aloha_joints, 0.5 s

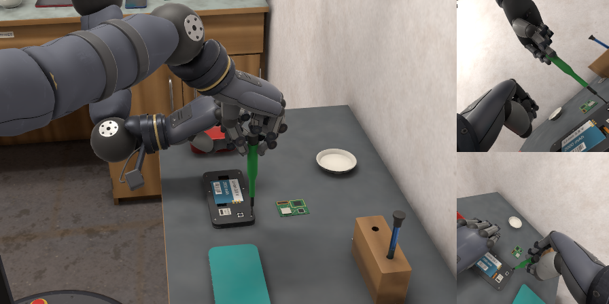R joints 40 49 -68 112 28 -54 45, 492 -148 1021, 3 2 -100, 92 39 3, 6, tips 15 34 124, 24 53 126, 6 56 125, -10 43 56, -22 42 51. L joints 21 -2 -86 60 -75 -90 107, 484 -38 962, 84 25 -49, -51 3 -86, 0, tips 21 -44 80, 18 -48 125, 6 -43 74, -10 -40 67, -22 -39 60. Torso joints 923. Base. Camera 509 -868 1489, -6 83 -56, 100 7 -1
[0.372, -0.030, -1.509, 1.046, -1.304, -1.565, 1.861, 0.00, 0.021, -0.044, 0.080, 0.018, -0.048, 0.125, 0.006, -0.043, 0.074, -0.010, -0.040, 0.067, -0.022, -0.039, 0.060, 0.695, 0.853, -1.192, 1.959, 0.494, -0.948, 0.789, 0.07, 0.015, 0.034, 0.124, 0.024, 0.053, 0.126, 0.006, 0.056, 0.125, -0.010, 0.043, 0.056, -0.022, 0.042, 0.051, 0.923, 0.000, 0.000, 0.000]

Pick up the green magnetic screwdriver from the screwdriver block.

[0.372, -0.029, -1.508, 1.048, -1.303, -1.564, 1.860, 0.00, 0.021, -0.044, 0.080, 0.017, -0.048, 0.124, 0.006, -0.043, 0.075, -0.010, -0.040, 0.067, -0.022, -0.039, 0.060, 0.707, 0.862, -1.203, 1.960, 0.511, -0.939, 0.776, 0.00, 0.016, 0.047, 0.120, 0.022, 0.044, 0.122, 0.006, 0.051, 0.123, -0.011, 0.042, 0.056, -0.022, 0.042, 0.051, 0.923, 0.000, 0.000, 0.000]
